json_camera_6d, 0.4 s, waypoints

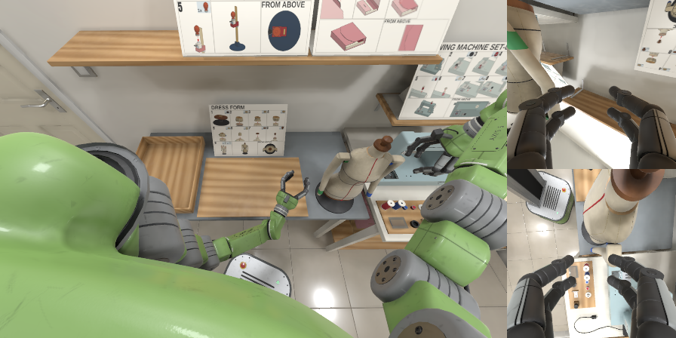R 546 -22 598, -18 49 85, 4 -86 50, 50, tips 19 -33 147, 18 33 147, -18 33 147, -18 -33 146. L 200 40 801, 51 -82 27, -85 -44 27, 50, tips 19 33 147, 18 -33 147, -18 -33 147, -18 33 146. Base. Camera 1664, 0 -52 -85
{"right": {"position": [0.546, -0.022, 0.598], "rotation": [-0.983, -0.126, -0.136, 0.041, -0.864, 0.501], "gripper": 0.050, "thumb": [0.019, -0.033, 0.147], "index": [0.018, 0.033, 0.147], "middle": [-0.018, 0.033, 0.147], "ring": [-0.018, -0.033, 0.146]}, "left": {"position": [0.200, 0.040, 0.801], "rotation": [0.103, 0.371, 0.923, -0.853, -0.444, 0.274], "gripper": 0.050, "thumb": [0.019, 0.033, 0.147], "index": [0.018, -0.033, 0.147], "middle": [-0.018, -0.033, 0.147], "ring": [-0.018, 0.033, 0.146]}, "base": [0.000, 0.000, 0.000]}

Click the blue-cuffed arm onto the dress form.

{"right": {"position": [0.553, 0.003, 0.578], "rotation": [-0.981, -0.142, -0.133, 0.055, -0.857, 0.512], "gripper": 0.050, "thumb": [0.019, -0.032, 0.147], "index": [0.018, 0.033, 0.147], "middle": [-0.018, 0.033, 0.147], "ring": [-0.018, -0.032, 0.146]}, "left": {"position": [0.199, 0.040, 0.801], "rotation": [0.104, 0.381, 0.919, -0.854, -0.440, 0.279], "gripper": 0.050, "thumb": [0.019, 0.033, 0.147], "index": [0.018, -0.033, 0.146], "middle": [-0.018, -0.034, 0.146], "ring": [-0.018, 0.033, 0.146]}, "base": [0.000, 0.000, 0.000]}
